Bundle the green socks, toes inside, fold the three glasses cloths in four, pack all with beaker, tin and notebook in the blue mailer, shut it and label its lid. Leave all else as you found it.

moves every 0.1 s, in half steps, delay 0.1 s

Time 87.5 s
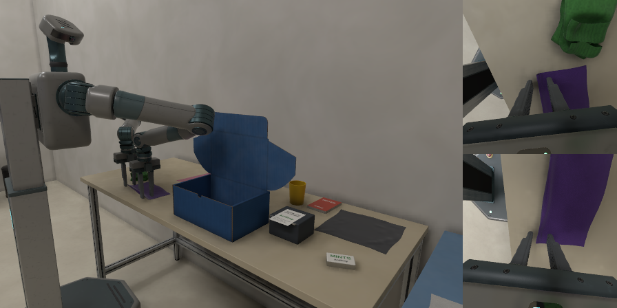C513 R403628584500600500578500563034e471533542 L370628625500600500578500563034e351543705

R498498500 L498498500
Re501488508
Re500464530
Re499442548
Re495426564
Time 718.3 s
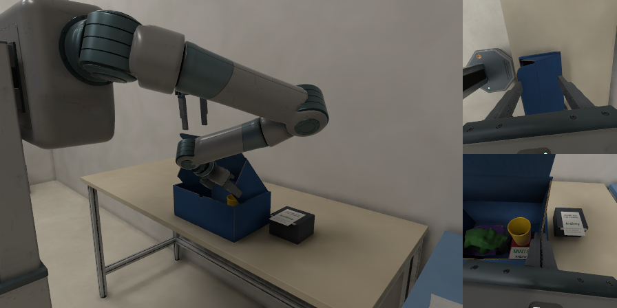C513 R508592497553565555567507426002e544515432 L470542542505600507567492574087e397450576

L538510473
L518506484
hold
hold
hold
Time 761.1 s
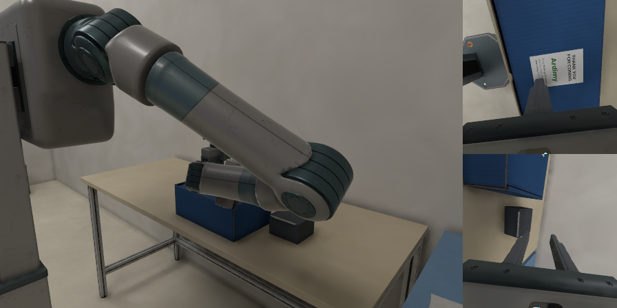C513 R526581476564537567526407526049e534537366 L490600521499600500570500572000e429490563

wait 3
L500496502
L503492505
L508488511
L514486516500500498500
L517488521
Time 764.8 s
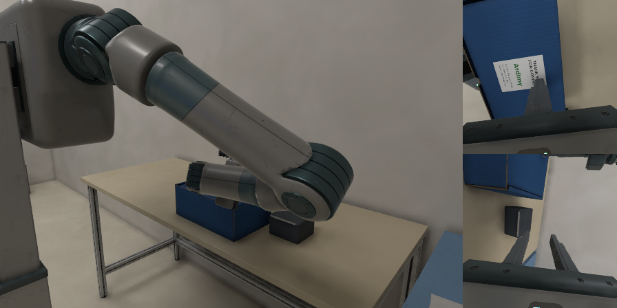C513 R527581476564537567526407526049e534537366 L505598537500600500570500572000e431493561

L468494526
L463496531
L467498530
L472502526
L481506518
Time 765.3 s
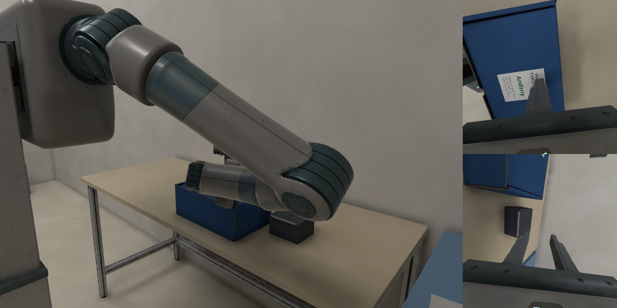C513 R526581476564537567526407526049e534537366 L498598543500600500570500572000e425492566

L486510510500498500500
L491506505
hold
hold
hold
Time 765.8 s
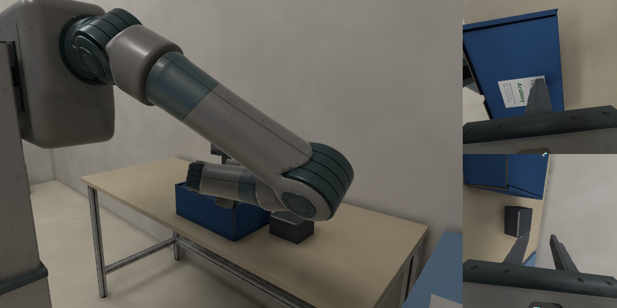C513 R527581476564537567526407526049e534537366 L497599545501600500569500572000e423493567

hold
L494504501
L494506501
hold
hold
L494508501
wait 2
L492498497
L487496494
L480494487500500502500
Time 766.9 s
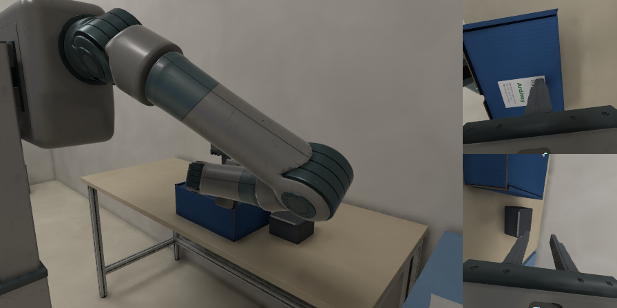C513 R527581476564537567526407526049e534537366 L496599544500600500569500572000e423493567

L477492480
L473492474
L470496471
L468498471
L468498471
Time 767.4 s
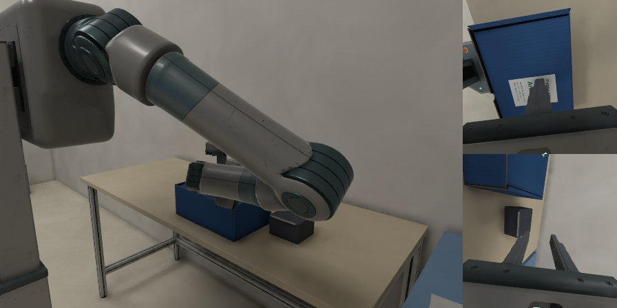C513 R527581476564537567526407526049e534537366 L491598539500600500569500572000e421491569

L468498469e495492503
L468498469
L468498469
L468500471
L471502476
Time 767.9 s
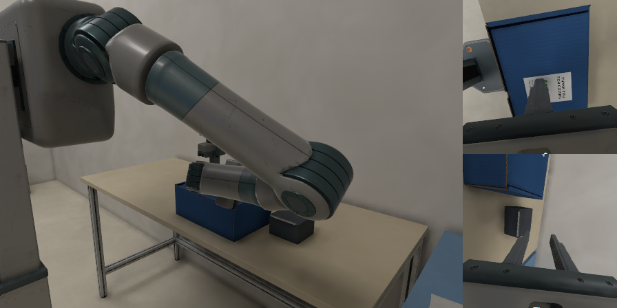C513 R527581476564537567526407526049e534537366 L484598532500600500569500572000e420490570

L477506480
L482510485
L487512490
hold
L494504497
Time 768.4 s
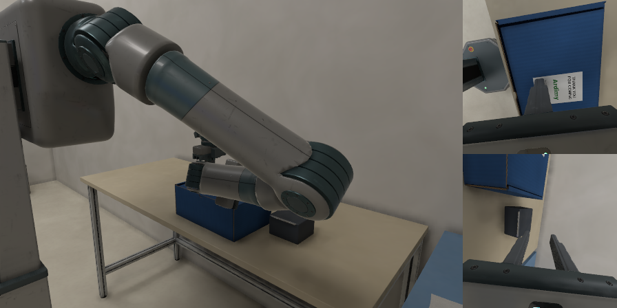C513 R527581476564537567526407526049e534537366 L481599529500600500569500572000e419491570

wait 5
L494506497
hold
hold
hold
hold
L494484499
L488466498498502502510
L483438504498502502509
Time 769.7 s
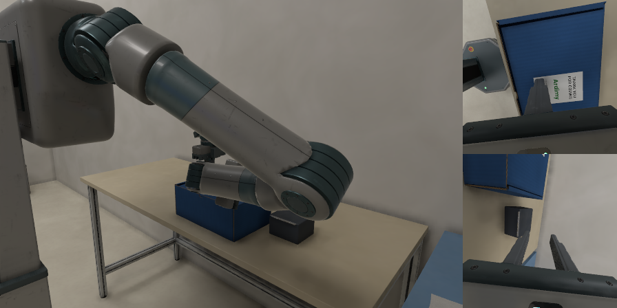C513 R527581476564537567526407526049e534537366 L481597529500600500569500572010e418489571

L472420510498502502511
L456412522
L437414533500500502518e434434535
L421422545e422438537
L410432552500500500512e405444539
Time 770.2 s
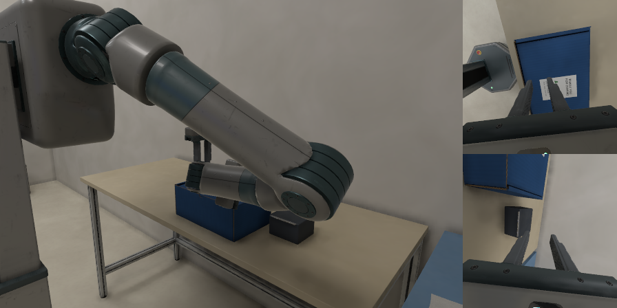C513 R527581476564537567526407526049e534537366 L470580535499600500570501572035e406476578

L407442557
L409454558500500502511
L410460562
L410466562500500502509
L412472562e392482519
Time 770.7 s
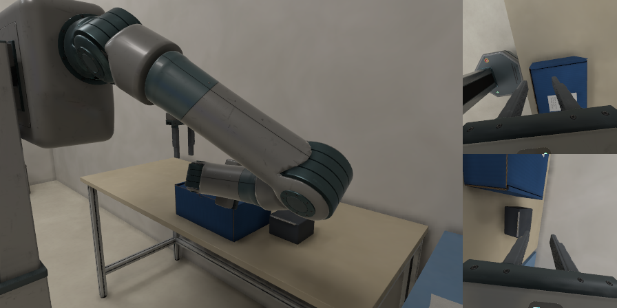C513 R527581476564537567526407526049e534537366 L451569548499600499570501572067e382469585

L417476557500500500503e401484512
L435480545
L453486532
L475492517
hold
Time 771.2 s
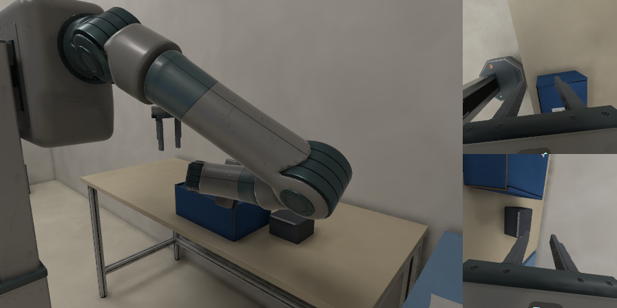C513 R526581476564537567526407526049e534537366 L437565558500600499570501571070e364466587

hold
hold
hold
hold
L496498499
hold
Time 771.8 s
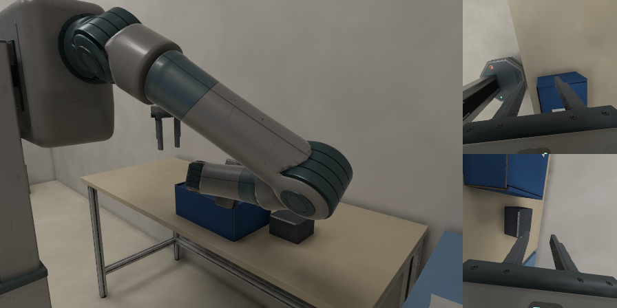C513 R526581476564537567526407526049e534537366 L437565558499600499570501571070e364466587

hold
hold
hold
hold
hold
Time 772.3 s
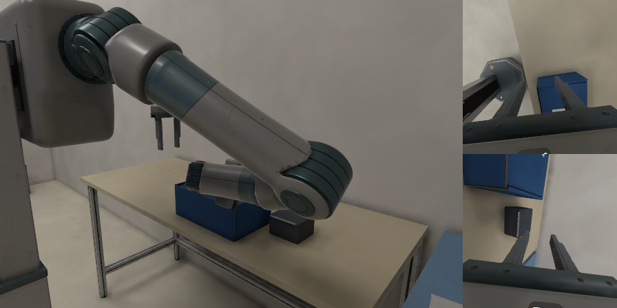C513 R526581476564537567526407526049e534537366 L437565558499600499570501572070e364466587

hold
hold
hold
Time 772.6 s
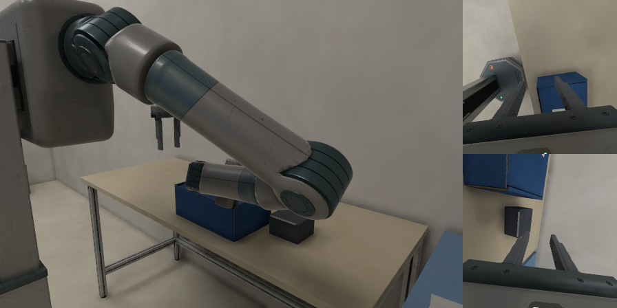C513 R526581476564537567526407526049e534537366 L437565558499600499570501572070e364466587

hold
hold
hold
hold
hold
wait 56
done
